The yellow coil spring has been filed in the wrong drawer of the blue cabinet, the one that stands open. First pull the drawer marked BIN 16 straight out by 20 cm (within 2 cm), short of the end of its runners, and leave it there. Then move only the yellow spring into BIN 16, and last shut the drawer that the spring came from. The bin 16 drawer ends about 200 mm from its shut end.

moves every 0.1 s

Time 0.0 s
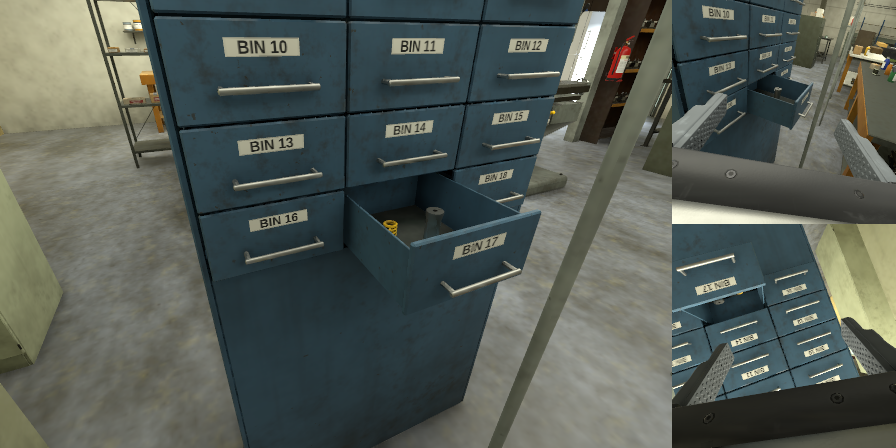C528 R567517293443550565421486440110e619555234 L449517295569507572572508431110e402583243

R500500500500500500497
R498501505500498498500
R494502512501496496494
R489504522502493493500
R484506531502490490493
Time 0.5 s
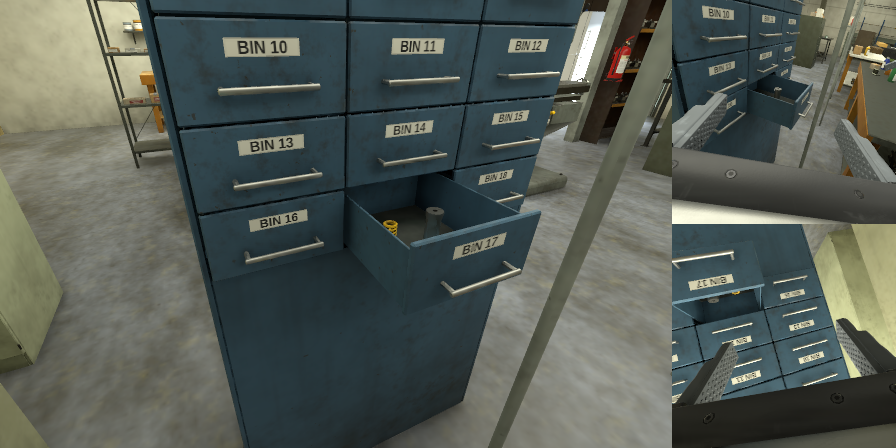C528 R564518299442552562424492436101e621552239 L449517295569507572572508431110e402583243

R481508536503488487500
R479509536504488486493
R477511534505488486500
R476512533505489486494
R474514532505490486500
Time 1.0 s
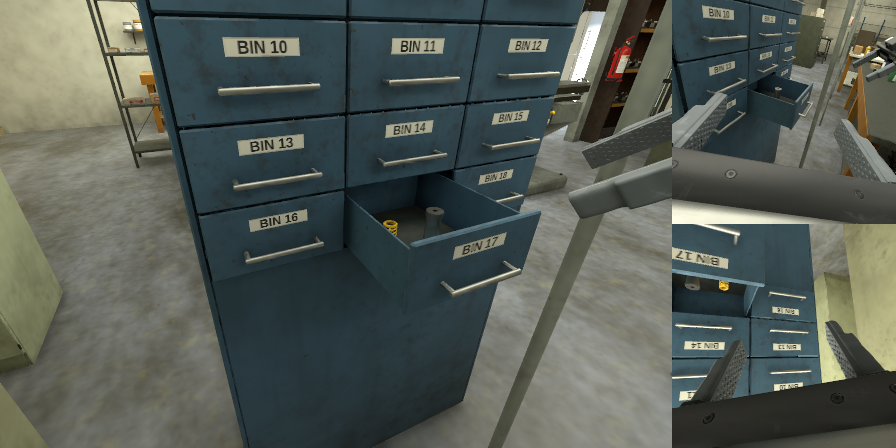C528 R551525319445565552443516419081e625540259 L449517295569507572572508431110e402583243

R472516530506490486493
R471517528507491485500
R469518528507491485494
R467520527508492485500
R466522526508492485493
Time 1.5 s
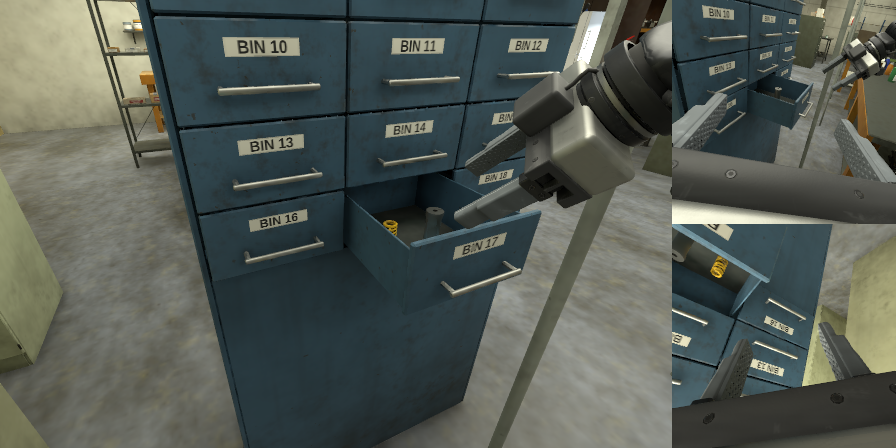C528 R534535335455573552466540415061e619532285 L449517295569507572572508431110e402583243

R465522525508492485500
R464523526508493485494e467499548
R462525525509494485500
R461525524509494485495
R461526524509494485500
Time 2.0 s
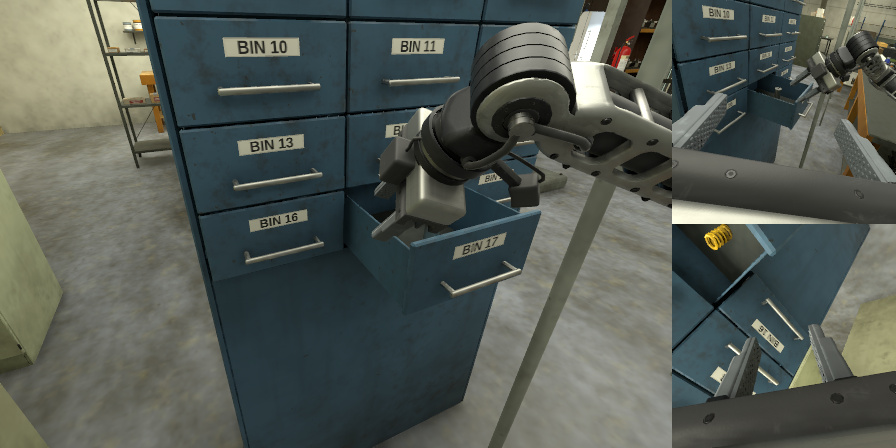C528 R514549348469576558492558419050e600533311 L449517295569507572572508431110e402583243

R462525524509494486494
R462525523508494487500
R462526523508495487495
R461527524508495487500
R461526524508495487497
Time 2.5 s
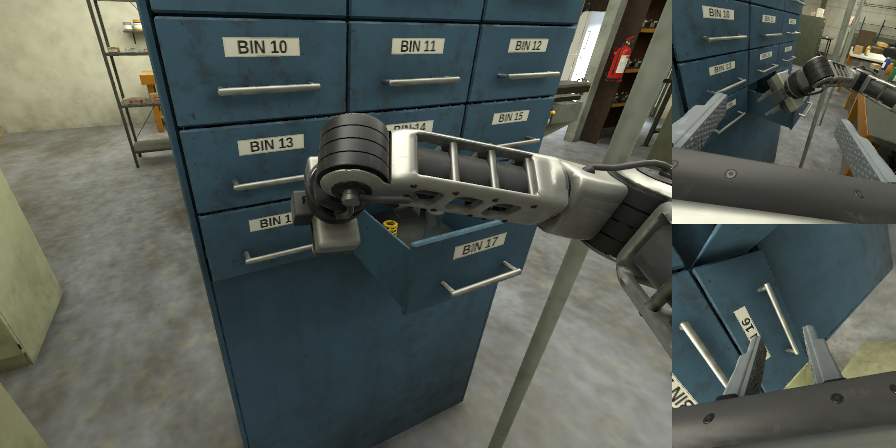C528 R492563361482573566516568429036e576537326 L449517295569507572572508431110e402583243

R464526524507496488500
R468528526506496490500
R477526525505497494500
R489521521
R497513514501500500500
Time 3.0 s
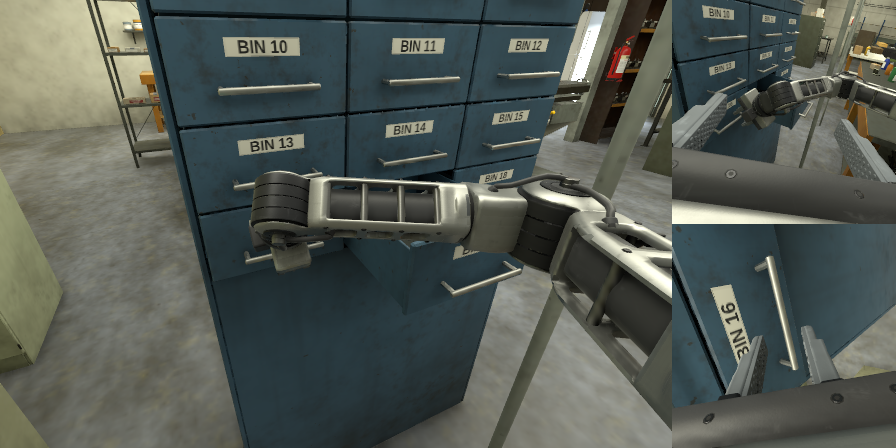C528 R480577373488570571529571435036e559541329 L449517295569507572572508431110e402583243

R500505507500500500500
R500500502
hold
hold
hold
R499506506500500500493
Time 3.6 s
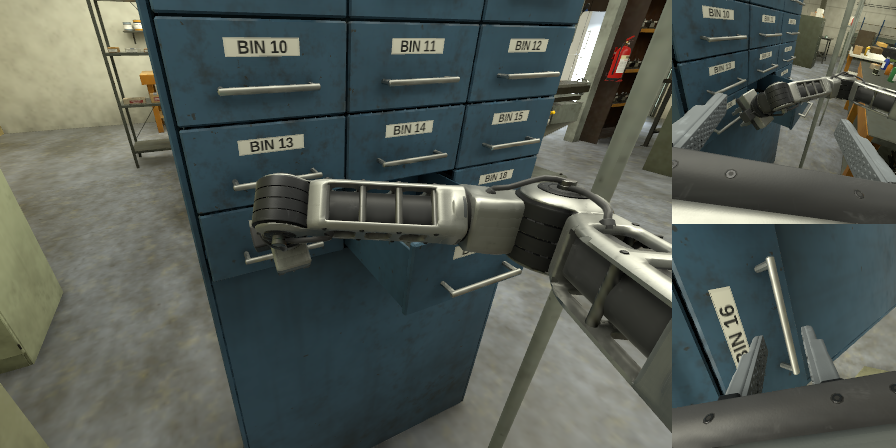C528 R480577375487570571529571435036e559542329 L449517295569507572572508431110e402583243

R497513513500500500491
R497517516
R497517516
R497515515
R498512513
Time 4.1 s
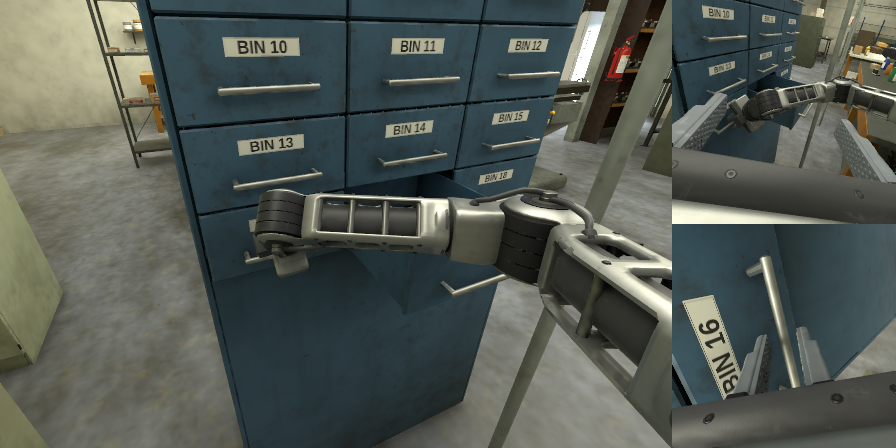C528 R478586383488570571529571435027e556545329 L449517295569507572572508431110e402583243

R499507507
hold
hold
R500500500500500500473
hold
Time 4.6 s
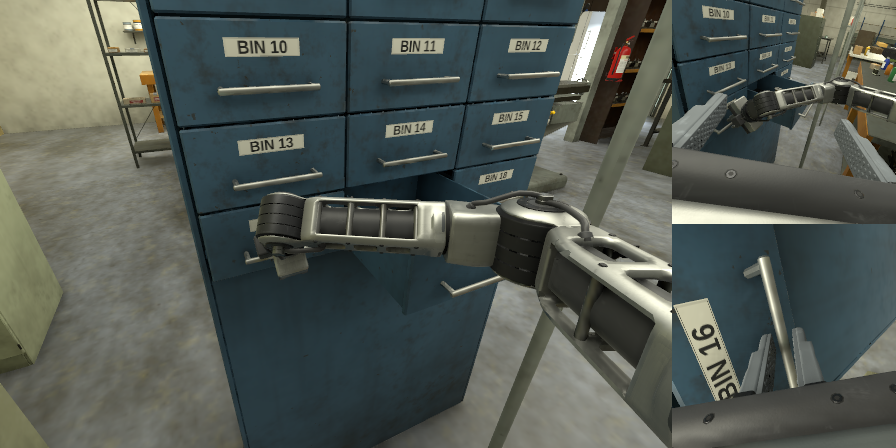C528 R478587384488570570529570435009e555546329 L449517295569507572572508431110e402583243

hold
R500499500
hold
R503499494
R506499487
R511499477
